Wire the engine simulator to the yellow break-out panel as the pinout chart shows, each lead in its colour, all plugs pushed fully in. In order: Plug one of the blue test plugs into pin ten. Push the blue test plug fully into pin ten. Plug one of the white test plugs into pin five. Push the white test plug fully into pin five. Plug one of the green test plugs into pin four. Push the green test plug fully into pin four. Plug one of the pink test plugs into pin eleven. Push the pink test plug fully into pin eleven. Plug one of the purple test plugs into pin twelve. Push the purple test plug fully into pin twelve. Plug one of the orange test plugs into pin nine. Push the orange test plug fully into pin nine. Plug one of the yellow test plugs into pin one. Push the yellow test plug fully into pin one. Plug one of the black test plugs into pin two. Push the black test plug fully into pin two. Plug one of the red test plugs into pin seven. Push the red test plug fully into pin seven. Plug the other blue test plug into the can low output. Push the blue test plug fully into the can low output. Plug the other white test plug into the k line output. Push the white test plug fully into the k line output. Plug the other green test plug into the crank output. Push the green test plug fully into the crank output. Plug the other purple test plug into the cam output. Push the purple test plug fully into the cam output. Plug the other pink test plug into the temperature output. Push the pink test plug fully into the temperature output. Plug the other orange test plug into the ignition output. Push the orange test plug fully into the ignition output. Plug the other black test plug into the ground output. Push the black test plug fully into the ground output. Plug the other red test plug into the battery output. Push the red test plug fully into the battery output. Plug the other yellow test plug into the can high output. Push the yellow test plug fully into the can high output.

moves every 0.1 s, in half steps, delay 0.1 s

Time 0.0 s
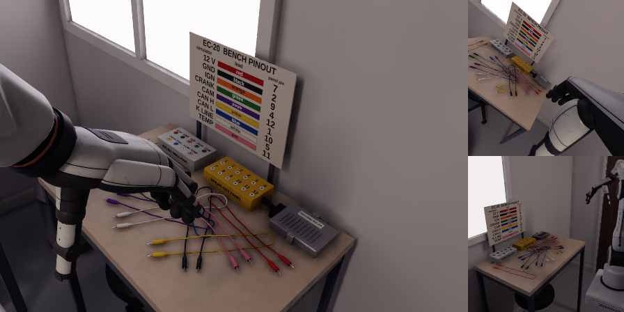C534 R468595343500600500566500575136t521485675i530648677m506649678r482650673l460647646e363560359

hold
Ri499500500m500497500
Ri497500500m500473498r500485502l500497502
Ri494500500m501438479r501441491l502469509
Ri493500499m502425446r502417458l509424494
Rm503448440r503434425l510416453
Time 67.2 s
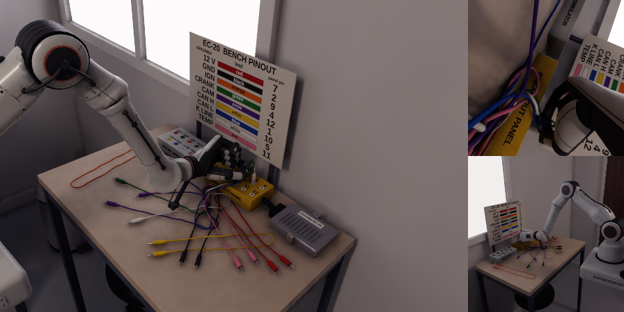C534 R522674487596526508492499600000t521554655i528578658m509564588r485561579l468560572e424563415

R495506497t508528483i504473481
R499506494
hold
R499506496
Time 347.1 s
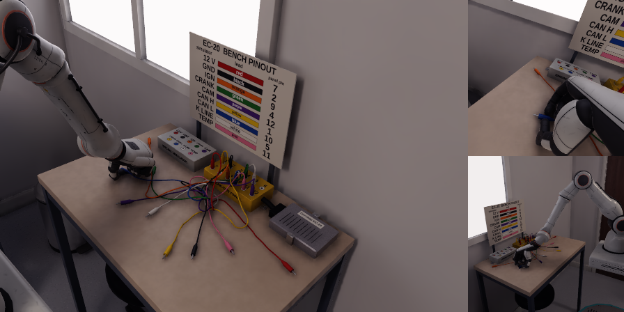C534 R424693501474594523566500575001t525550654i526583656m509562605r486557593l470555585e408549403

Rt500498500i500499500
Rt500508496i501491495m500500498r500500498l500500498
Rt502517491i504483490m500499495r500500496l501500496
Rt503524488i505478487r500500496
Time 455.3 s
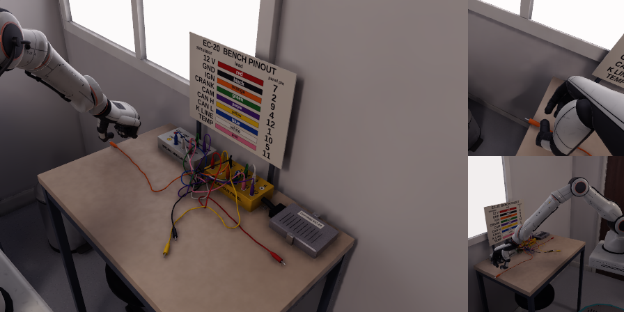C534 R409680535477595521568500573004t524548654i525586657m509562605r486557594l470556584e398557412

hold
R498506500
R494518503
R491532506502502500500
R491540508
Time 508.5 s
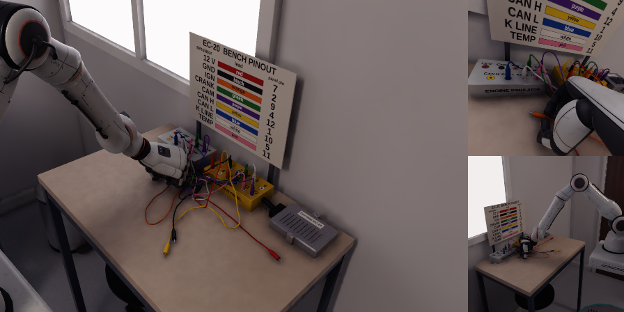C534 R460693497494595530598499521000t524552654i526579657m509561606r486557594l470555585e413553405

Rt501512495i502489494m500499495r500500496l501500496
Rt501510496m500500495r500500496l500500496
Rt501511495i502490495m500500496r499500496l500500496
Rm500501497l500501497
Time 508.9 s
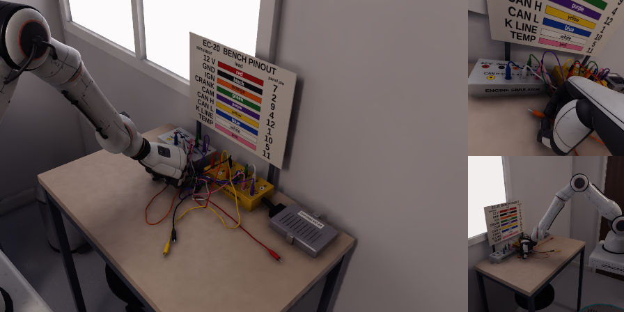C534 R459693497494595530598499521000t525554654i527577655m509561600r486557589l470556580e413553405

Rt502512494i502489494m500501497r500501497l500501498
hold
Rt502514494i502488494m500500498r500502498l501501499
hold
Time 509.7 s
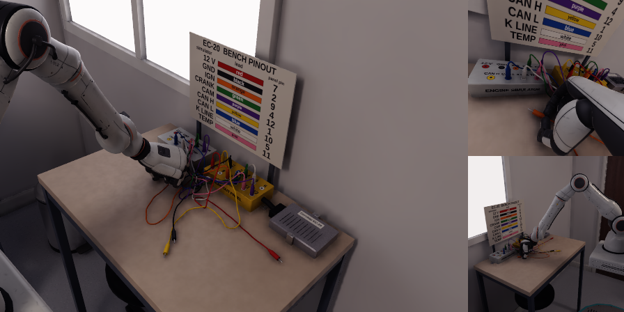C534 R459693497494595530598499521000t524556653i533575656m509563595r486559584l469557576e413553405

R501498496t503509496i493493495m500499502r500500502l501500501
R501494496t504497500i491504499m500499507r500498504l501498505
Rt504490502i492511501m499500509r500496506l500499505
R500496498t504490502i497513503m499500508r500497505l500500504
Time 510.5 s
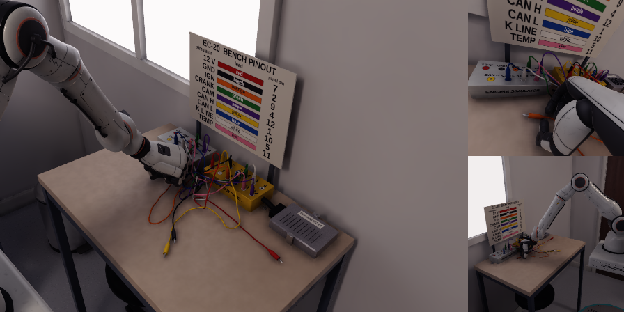C534 R460691497494595530598499521006t525547655i525587657m509562605r486556592l469556583e412552404

R496506519t500501500r500501502
R499512504
R501512496
R502506498
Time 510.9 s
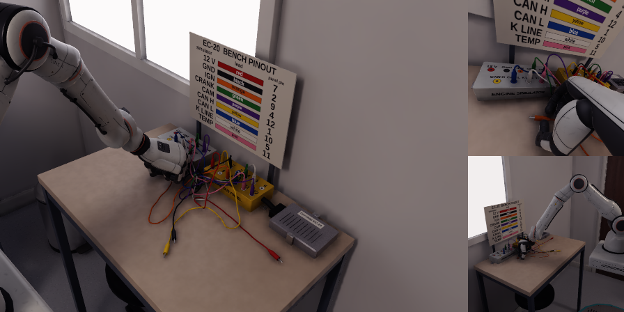C534 R459692501494595530598500521006t525547655i525587657m509562605r486557594l470555584e412554407

hold
Rt499500500
R499504496i500499500
Rt499504500i500495500
hold
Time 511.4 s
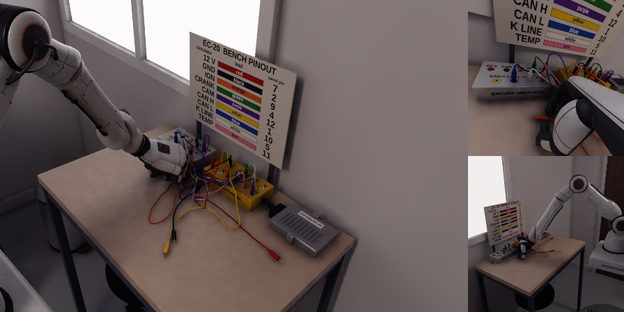C534 R459693501494595530598499521005t525548654i525586657m509562605r486557594l470555584e412554407

Ri501495500
Rt500503500i501495500
Ri501495500
Rt500503499i500496498m500500499r499500499
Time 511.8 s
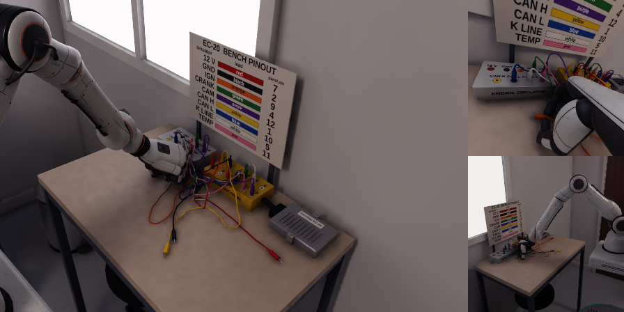C534 R459693501494595530598499521000t525551654i526580657m509562605r486557594l470555584e412554407

Rt501514493i502486492m500500496r499500496l500501497
Rt503523488i504478486m500500495l501500496
Rt503525486i505477485m500500495r500500496l501501496
Ri505478486m500500495r500500496l501501496
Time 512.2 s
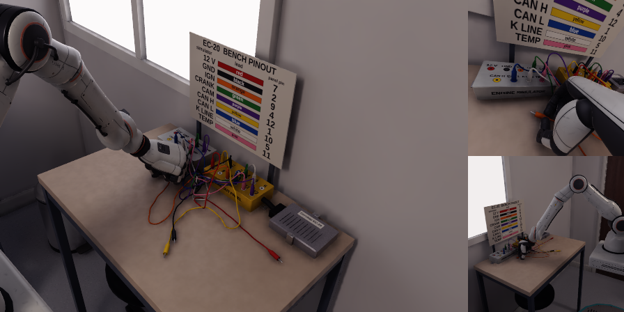C534 R459693501494595530598500521000t525553654i527577655m509562600r486557590l470556581e412554407

Rm500500496r500501496
Rm500500496r500501496l500501497
Rm500500496r500501496l500501497
Ri505477486m500500496r500501496l500501497
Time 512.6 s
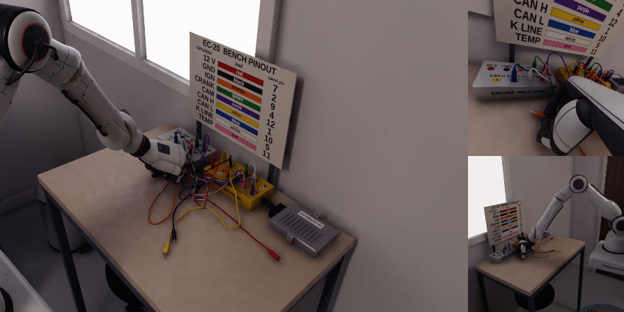C534 R459693501494595530598500521000t525553654i526577655m509562595r486557585l470557577e412554407

Rm500500496r500501496l500501497
hold
Rt503525486m500502498r499502498l500501498
Rt502522488i504480487m500501500r499501500l500501500
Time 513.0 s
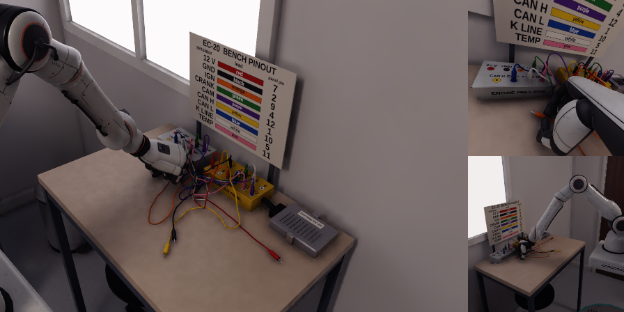C534 R459693501494595530598500521000t525553654i526577656m509563590r486559581l469559573e412554407

R499498496t501512494i502491494m500498504r500499503l500500503
R500496498t499499499i499504499m500499513r500498509l501497509
R500496498t499494501i498509501m500500513r500499507l501497509
R501492496t499493501i499508501l501498506
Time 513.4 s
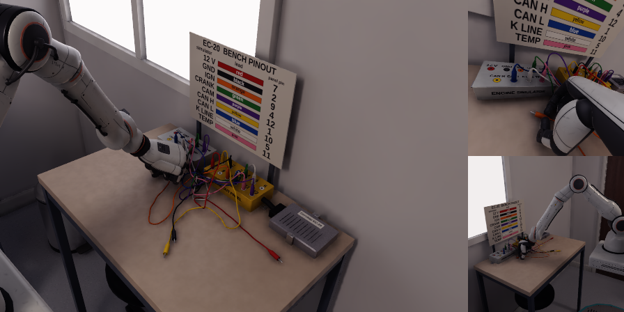C534 R459693501494595530598500521000t525551654i526582656m509561602r486557588l469556581e412554407

R501486496i499506501r500500503l501499504
R500484502t500499500i500501500m500500502r500500503l501500502
R498490511r500500503
R498500511i500499500r500500503
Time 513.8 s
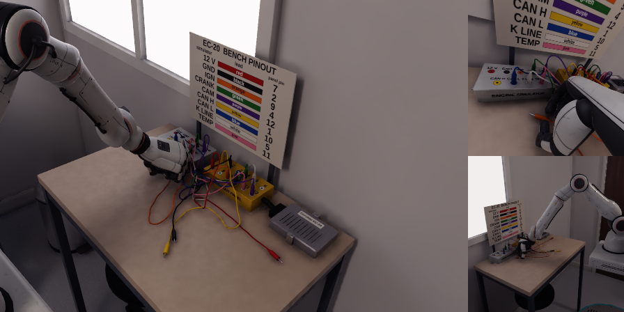C534 R458691502494595530598500521006t524547654i525587656m509562605r486557592l470556584e412553406

R499510504i500499500
R500512500i500499500
R500510498
Ri500499500
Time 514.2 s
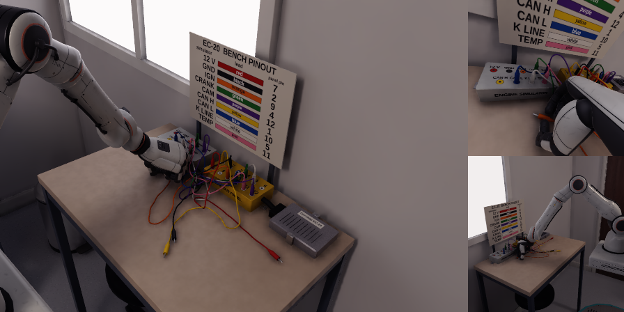C534 R458693503494595530598499521005t524547654i525586656m509562606r486557594l470556584e412555408

R501504496
Rt500502501i500497501
Rt500504501i501495501
hold
R499504496t499503500i500495500
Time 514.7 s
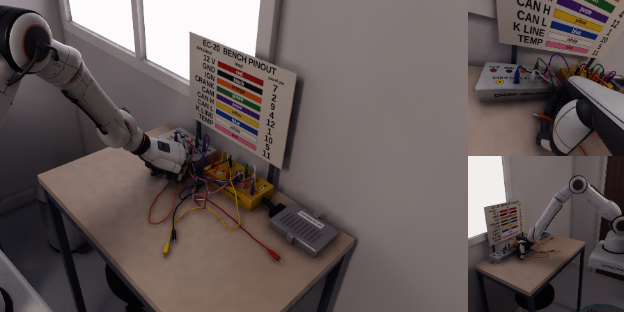C534 R458693503494595530598499521000t525550654i526582657m509562606r486557594l470556584e412555408

Rt499503500i500495500
Rt500499500i500499500
R499504496t501509496i502490495m500500497r500500498l500500498
Rt502519491i504481489m500499495r500500496l500500496
Rt503525487i505476485r500500496l501500496
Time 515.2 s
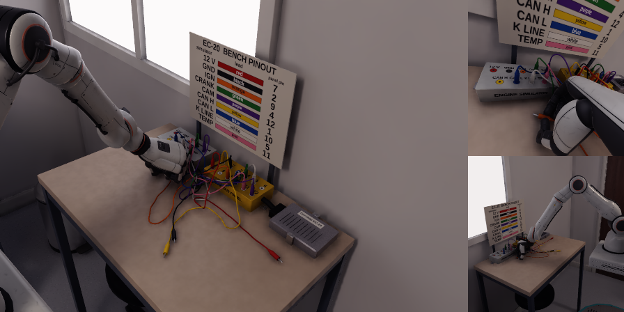C534 R458693503494595530598499521000t525552654i526579656m509562605r486557593l470556584e412555408

Rm500500495r500500496l501501496
Rt503525486i505477485m500500495r500500496l501501497
Rm500500496r500501496l501501497
Rm500500496r500501496l500501497
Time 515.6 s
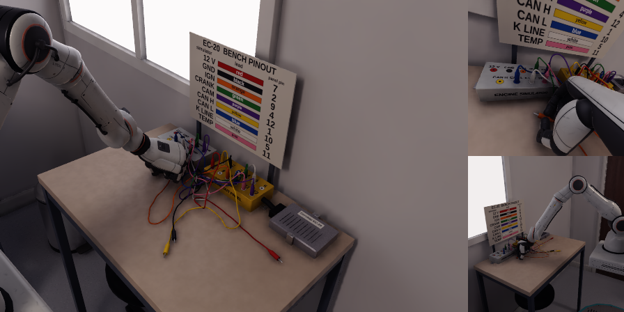C534 R458693503494595530598499521000t525553654i526577656m510561597r486557587l470557578e412555408

Rm500500496r500501496l500501497
Rm500500496r500501496l500501497
Rm500501496r500501497l500501497
hold
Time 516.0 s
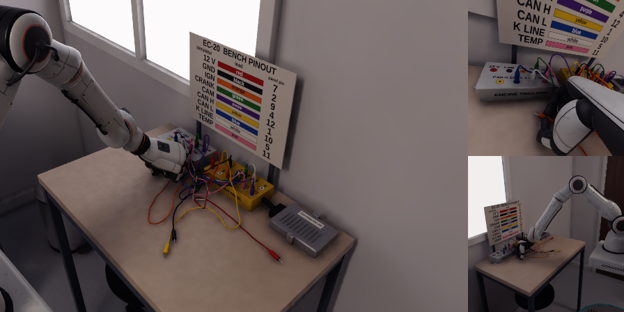C534 R458693503494595530598499521000t525553654i526577656m510561592r486558582l470558574e412555408

Rm500502498r499502498
R499494496
R499484496500498498500
R495468497499496494500t503523487i505478486m500501499r500502499
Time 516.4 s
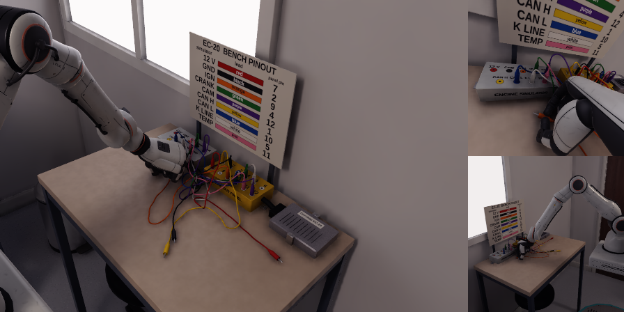C534 R458693503494595530598499521000t525553654i526577656m510564589r486560580l469559573e412554407

R489452494497492493500t502519490i504482489m500501498r500502498l500501498
R482436493493488487500t501515493i503485492m500501497r500501497
R478430492490482481500t501513494i503488493r499501498
R475432497487478476500t501515493i503485492m499500500
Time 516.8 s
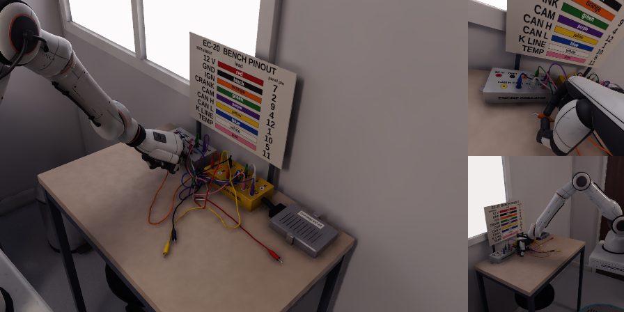C534 R456682502500596527596492528000t525553654i526577656m510565587r486561578l469560571e407547401

R477438498484472470500t502518491i503483490m500499502r500500501l500500501
R480450502481468467500t502521489i503480488
R483460505481466465500t503523487i505478486l501499501
R485466509481466463500t503525486i505476484
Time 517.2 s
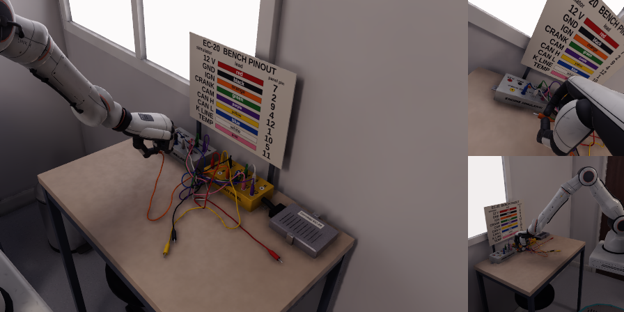C534 R452669502518597517583476550000t525553654i526577657m510564588r486561579l468560571e402543397

R487470509480464461500
R487472507480464461500
R487472507482464461500
R491472508483464463500
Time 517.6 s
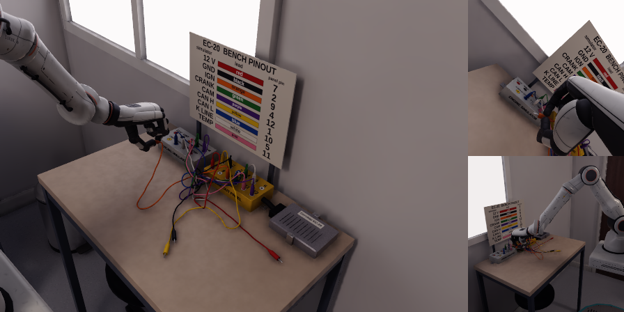C534 R450663503543590511557464573000t525553654i527577657m510564588r486561579l469559572e399542397

R494474513481464463500
R501478518481464463500
R510480522480462461500
R519482527483464463500
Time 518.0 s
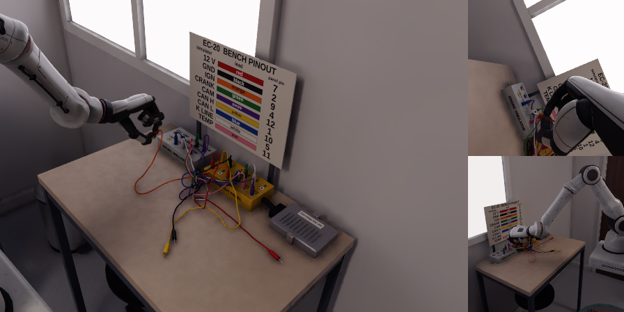C534 R451658507562578513528463589000t525553654i527577657m510564588r486561579l469559572e398542396

R524484530483464463500
R527488534483464465500
R533490536483464465500
R544498547486468468500
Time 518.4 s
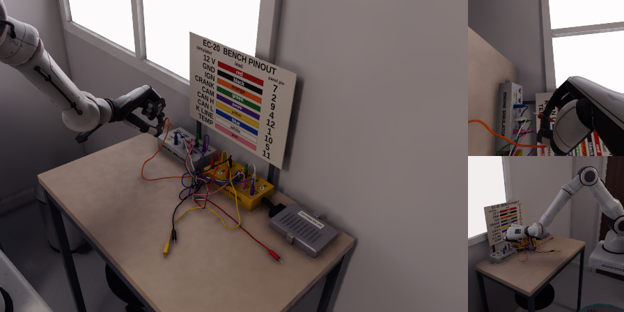C534 R456654514578559522493474596000t525553654i527577657m510564588r486561579l469559572e401544399

R553510553487472474500
R558522558487476476500
R558530556490480480500t503526486i505475484
R548536546493482483500
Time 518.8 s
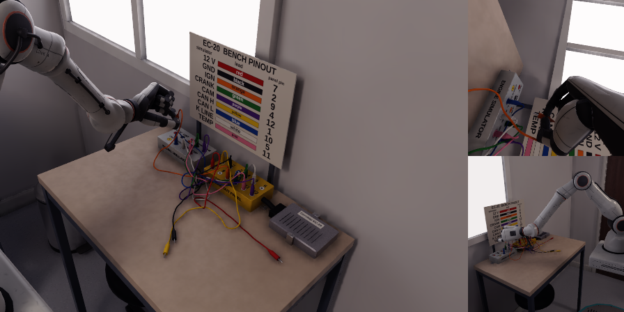C534 R466654527584544533469490594000t525553654i527577657m510564588r486561579l469559572e408551405

R534534530495484487500
R517524515498488492500
R509516504499494496500
R504508499t503525486i505476484
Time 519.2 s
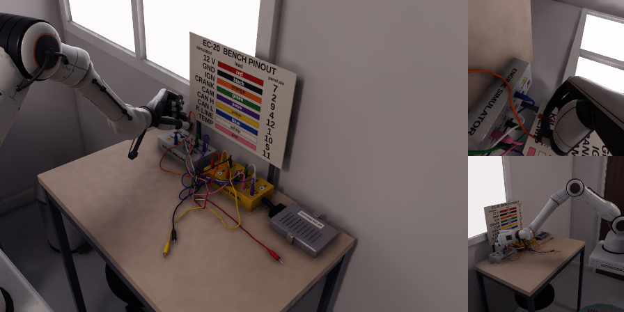C534 R474662536584536540457499590000t525554655i526577657m510564588r486561579l469559572e414560412

R502502498t502521489i504479488m500501499r499501499l500501499
R502498498500498502500t502516491i504483490m500501498r499502498l500501498
Rt501513494i502487493r500501498l500501499
Rm499500500r500499500l501500500
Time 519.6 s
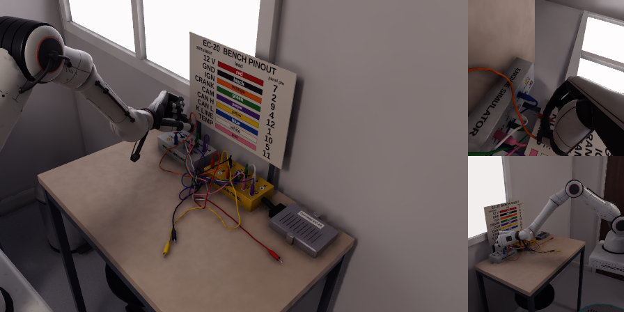C534 R474662536584536541457499590000t525553655i526577657m510565587r485562578l468560571e415561412

Rm500499501r500499501l501499501
R499498496
R501504496502498498500
R501512494504496497500
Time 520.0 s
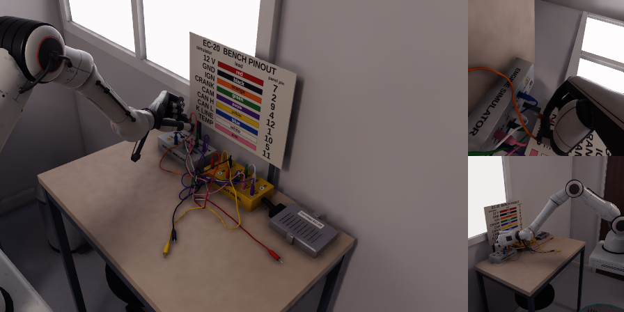C534 R474663536584536541456499590000t525553655i526578658m509564587r486561578l468560571e415561412

R501522494506492497500t501514492i503485491m500500501l501500501
R499526494506490497500t502513493i503486492
R499528494504492497500t501514493i503485492
R499526496t501513493i503486492
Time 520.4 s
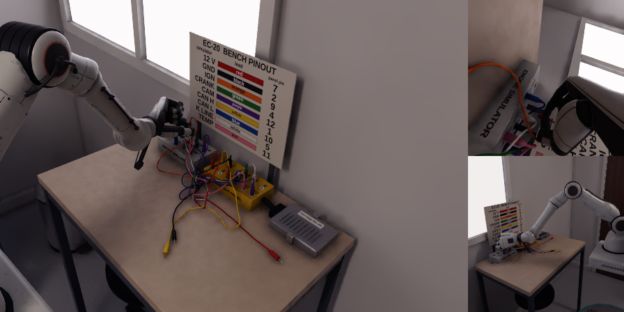C534 R474668535582533547451497587000t525553655i526577658m510564588r486561579l469559572e418565414

R500518498
R502510498502500500500
R500504498
R500504498
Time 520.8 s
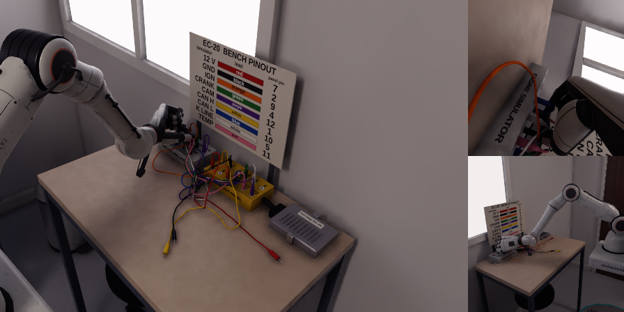C534 R474672536582532548450497587000t525553655i527577658m510564588r486561579l469560572e418567415

R500506498
R501508496t501515492i502485491
R502508498t502517491i503483489
R502508498t503520490i504480488
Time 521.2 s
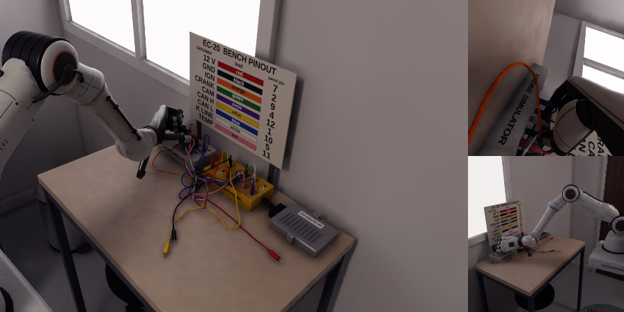C534 R474673536582532548450497587000t524553655i526578658m510564588r486561579l469560572e418568416

R500508498t504522488i505478486
R498508498t504525486i505476484
R497508496t505527484i506474482
R497510494t505527484
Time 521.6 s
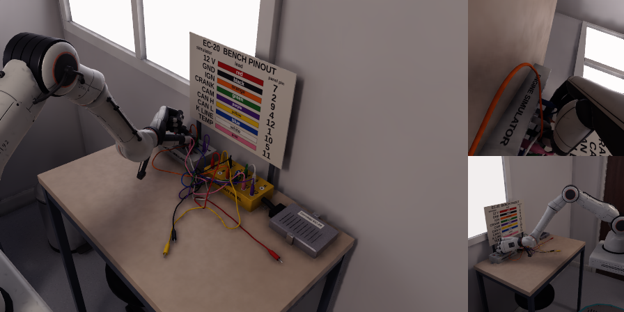C534 R474674536582532548450497587000t524553655i526578658m510564588r486561579l469560572e418569416

R499510494
R501510494i506473481
hold
R499510496
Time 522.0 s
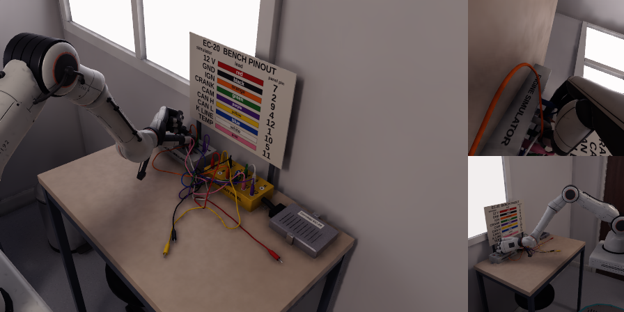C534 R474674536582532548450497587000t523554655i526578658m510564588r486561579l469560572e419569416

hold
hold
hold
hold
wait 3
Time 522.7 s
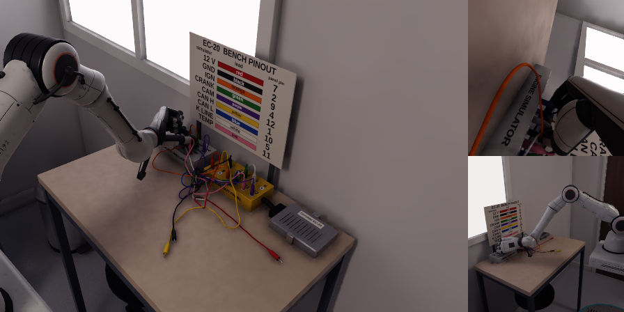C534 R474674536582532548450497587000t523554655i526578658m510564588r486561579l469560572e419569416

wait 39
R499508494
R498506492
hold
R499510494
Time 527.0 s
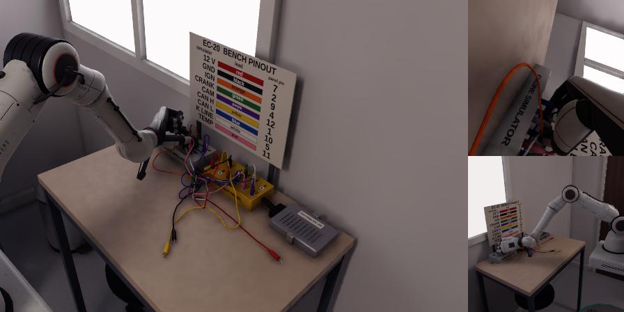C534 R474674536582532548450497587000t523554655i526578658m510564588r486561579l469560572e419569416

hold
R497512493
R495512493
R496514491
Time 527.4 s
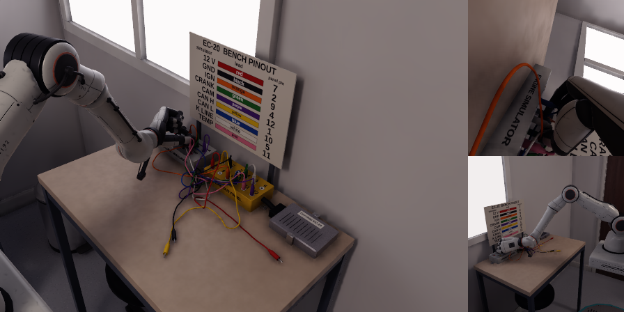C534 R474674536582531548450497587000t523554655i526578658m510564588r486561579l469560572e419569416

R498514490
R500514490
R498514492
hold
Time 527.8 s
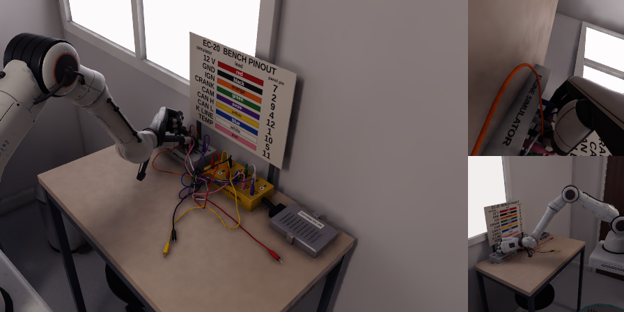C534 R474675535582532548450497587000t523554655i526578658m510564588r486561579l469560572e419569416

hold
hold
hold
hold
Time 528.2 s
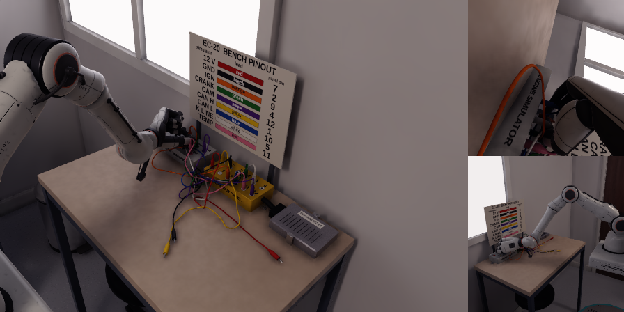C534 R474675535582532548450497587000t523554655i526578658m510564588r486561579l469560572e419569416

hold
R499508494
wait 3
R499510494
R497512494
R497512493
R497514493
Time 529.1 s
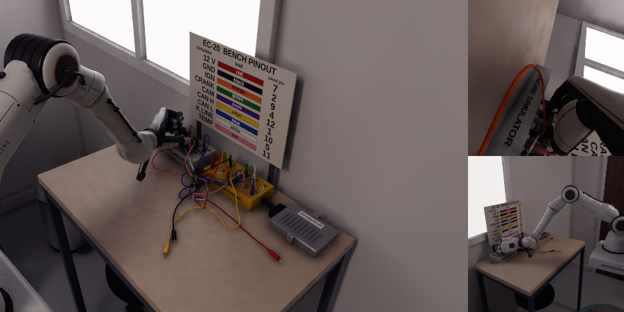C534 R474675535582532548450497587000t523554655i526578658m510564588r486561579l469560572e419569416

R498514492
hold
hold
hold
hold
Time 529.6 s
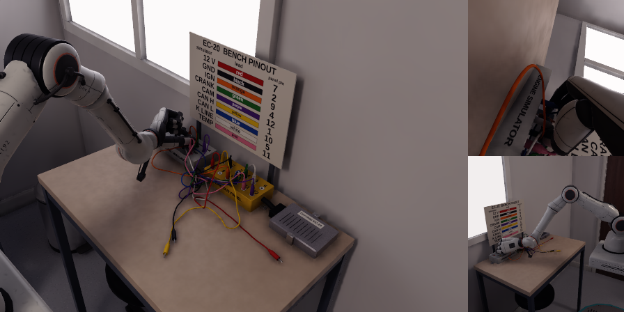C534 R474675535582532548450497587000t523554655i526578658m510564588r486561579l469560572e419569416

R499506494t504524486i505476483m500500502r500499501l501499501
R499500496t503513493i503487491m499499507r500498506l501498505
R499498496t501500498i500501497m499499508r500497511l501497510
R499498496500500500500t501496500i499506499m500498512r500497511l501498506
R502488498495500507500t500495500i498507499m500499513
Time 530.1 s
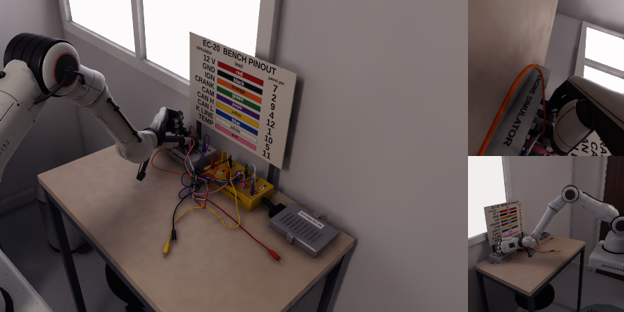C534 R474675535582532548450497587000t524553654i526579657m509563596r486558588l469556579e419569416

R506478501489500516500t501495501m500500511r500500503l500500502
R508474500486498521500i500501500r500500502
R508478498485498519500t500499500m500501500r500500502l500500502
R506484499490498512500t499501500m500500498l501500502
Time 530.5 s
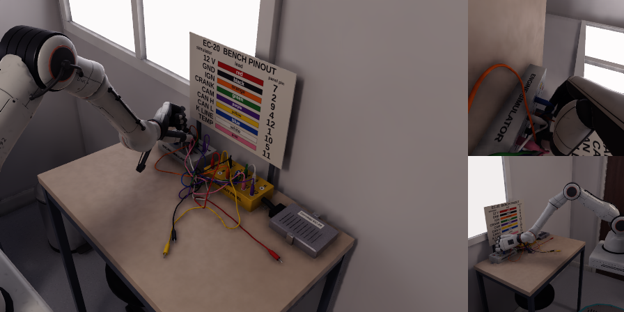C534 R474672536578543546450499586004t525548655i525586656m509562608r486557593l469556582e419564413

Ri500499500m500500498l501500502
hold
Rt500503500i500497500l500499501
Rt500505500i500495500
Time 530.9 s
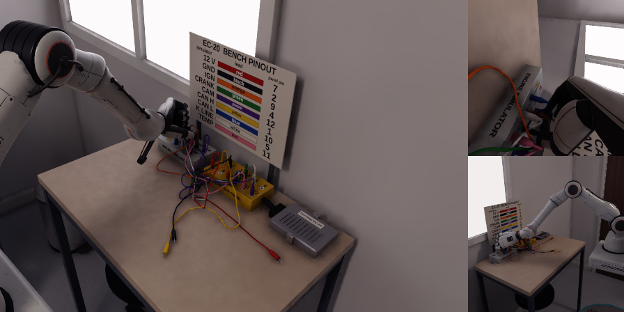C534 R475671536575550544449500586002t524549655i526584657m509562606r486557594l470556584e419562411

Ri500495500
Rt500504500i500495500l501500500
Rt500503500i501495500
Rt500499500i500499500
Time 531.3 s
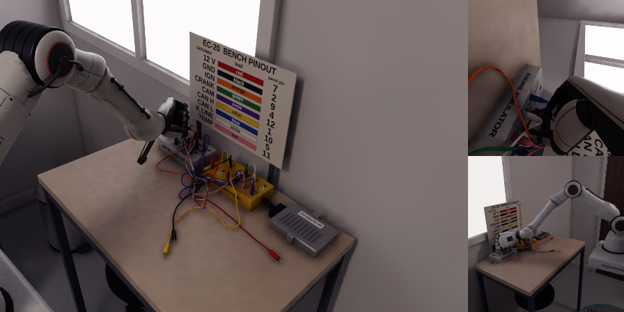C534 R475671536575549544449500586000t524554655i526579657m509562606r486557594l470555584e419562411

Rt501509495i502490494m500500498r500500498l500501498
Rt503519489i504481488m500499495r500500496l501500496
Rt504526485i505475484r500500496l501501496
Rm500500495r500500496l501501496
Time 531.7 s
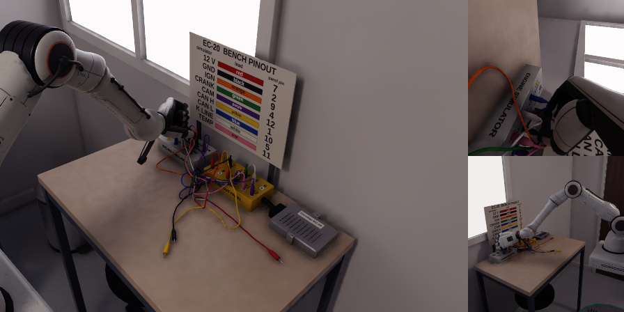C534 R475671536575549544449500586000t524555654i526577656m509561602r486557591l470556581e419562411

Rm500500495r500500496l501501496
Rt504526484m500500495r500500496
Ri505475483m500500496r500501496l500501497
R499500496m500500496r500501496l500501497
